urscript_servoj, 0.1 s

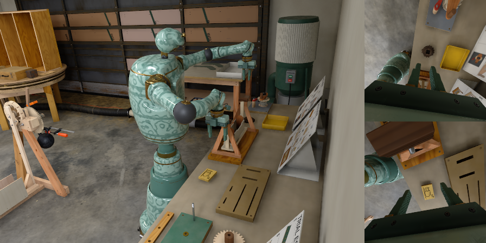R joints 90 59 -97 132 112 -100 39, 342 -228 185, 1 0 -100, 91 -41 1, 74. L joints 96 60 -80 83 134 -127 -38, 500 410 306, 0 0 -100, 96 -28 0, 24. Torso joints 406. Base. Camera 438 -1552 872, -19 89 -41, 98 17 -7
servoj([1.5683, 1.0315, -1.6888, 2.3057, 1.9473, -1.7497, 0.6744]) # right
rq_move(83) # right
servoj([1.6669, 1.0396, -1.3879, 1.4545, 2.3425, -2.2160, -0.6579]) # left
rq_move(200) # left
set_torso([0.406])
set_base([0.000, 0.000, 0.0000])

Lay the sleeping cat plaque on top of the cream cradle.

servoj([1.4279, 1.1799, -1.7122, 2.3328, 1.7603, -1.6538, 0.5354]) # right
servoj([1.6669, 1.0392, -1.3881, 1.4542, 2.3415, -2.2162, -0.6580]) # left
set_base([0.000, 0.000, 0.0002])
